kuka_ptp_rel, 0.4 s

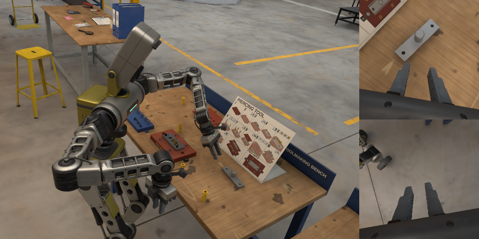R joints 117 77 -111 113 -82 93 -25, 375 -360 191, 0 0 -100, 87 -50 0, 22. L joints 99 44 -115 112 -123 53 67, 508 148 107, 52 -14 -84, -26 -96 0, 33. Torso joints 417. Base. Camera 587 -1111 1032, -19 84 -51, 95 29 10

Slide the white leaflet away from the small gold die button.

R: PTP_REL {A1 0.03, A2 0.16, A3 0.03, A4 0.18, A5 -0.02, A6 0.06, A7 0.04}
L: PTP_REL {A1 0.18, A2 0.11, A3 0.13, A4 0.17, A5 0.20, A6 0.17, A7 -0.11}
L: GRIP(49.6)
SET_base({forward 0.0, left 0.0, turn_left -0.04})
